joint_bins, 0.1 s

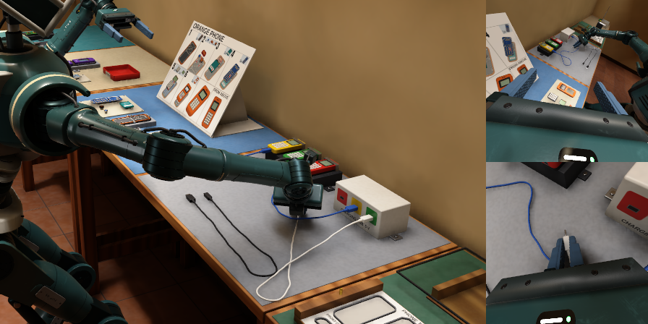R joints 91 68 -111 65 -38 52 -75, 560 -446 16, 45 51 -73, 75 -66 1, 11. L joints 42 55 1 108 -62 85 -24, 427 243 298, 28 -89 -37, -94 -33 8, 110. Torso joints 310. Base. Camera -308 -1578 782, 48 77 -41, 86 -51 3

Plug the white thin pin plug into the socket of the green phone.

133 130 127 133 123 128 135 0 128 128 128 128 128 128 128 255 128 128 128 128
